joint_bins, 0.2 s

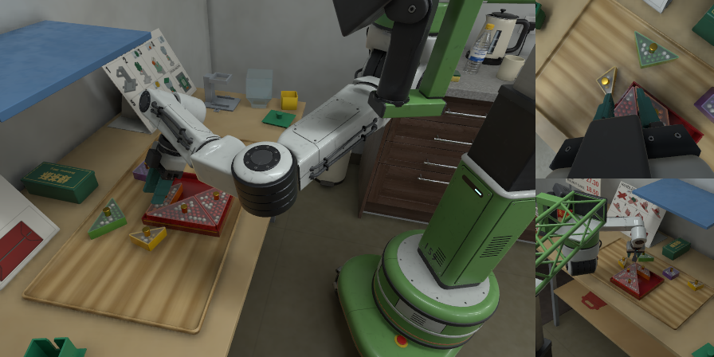R joints -42 78 91 103 -48 -91 -89, 866 -32 114, 44 24 -87, 48 -88 0, 42. Torso joints 417. Base. Camera 694 608 667, -14 -76 -63, -99 15 4

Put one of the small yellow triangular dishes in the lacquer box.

108 128 132 130 125 148 157 114 128 128 128 128
